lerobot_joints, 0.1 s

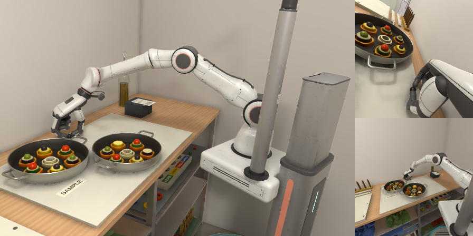R joints -32 55 58 23 53 -82, 667 513 12, 0 0 -100, 20 98 0, 4, tips 25 47 154, 26 83 156, 9 62 101, -14 57 90, -30 56 81. Torso joints 530. Base. Camera -501 1053 599, 65 -68 -35, -70 -71 8
{"j1.pos": -32.2, "j2.pos": 55.3, "j3.pos": 57.7, "j4.pos": 23.2, "j5.pos": 53.1, "j6.pos": -81.7, "grip.pos": 3, "thumb_x.pos": 24.6, "thumb_y.pos": 47.0, "thumb_z.pos": 154.3, "index_x.pos": 26.0, "index_y.pos": 82.7, "index_z.pos": 156.4, "middle_x.pos": 9.3, "middle_y.pos": 61.6, "middle_z.pos": 100.5, "ring_x.pos": -13.8, "ring_y.pos": 56.8, "ring_z.pos": 90.1, "little_x.pos": -29.8, "little_y.pos": 56.1, "little_z.pos": 80.6, "t1.pos": 530.3, "forward.pos": 0.0, "left.pos": 0.0, "turn_left.pos": 0.0}

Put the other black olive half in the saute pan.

{"j1.pos": -32.2, "j2.pos": 55.3, "j3.pos": 57.7, "j4.pos": 23.2, "j5.pos": 53.0, "j6.pos": -81.7, "grip.pos": 0, "thumb_x.pos": 25.1, "thumb_y.pos": 50.2, "thumb_z.pos": 153.2, "index_x.pos": 26.3, "index_y.pos": 77.8, "index_z.pos": 155.0, "middle_x.pos": 9.3, "middle_y.pos": 61.6, "middle_z.pos": 96.0, "ring_x.pos": -13.8, "ring_y.pos": 56.8, "ring_z.pos": 86.1, "little_x.pos": -29.1, "little_y.pos": 56.7, "little_z.pos": 78.4, "t1.pos": 530.3, "forward.pos": -0.2, "left.pos": 0.0, "turn_left.pos": 0.0}
